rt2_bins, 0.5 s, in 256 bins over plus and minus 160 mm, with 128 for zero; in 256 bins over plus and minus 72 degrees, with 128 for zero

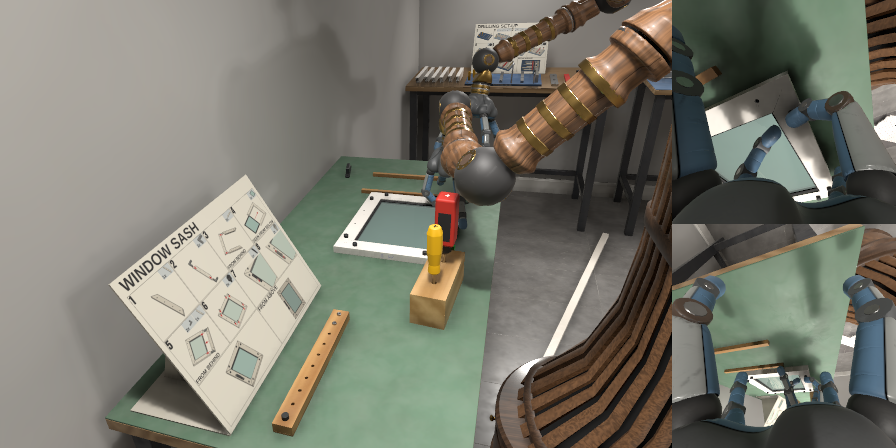R 417 -483 79, 12 32 -94, -42 87 25, 195, tips 0 -109 179, 110 0 179, 0 110 179, -110 0 179. L 462 -165 24, -1 0 -100, -97 -24 1, 16, tips 0 17 159, 144 0 160, 0 -19 163, -146 0 157. Base. Camera 442 1147 653, 23 -86 -46, -97 -23 -6

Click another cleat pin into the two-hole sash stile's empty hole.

0 128 128 128 128 128 128 0 128 128 128 128 128 128 128 128 128 128 128 128 128 128 127 128 128 128 224 128 131 131 128 128 128 128 128 128 128 128 128 128 128 128
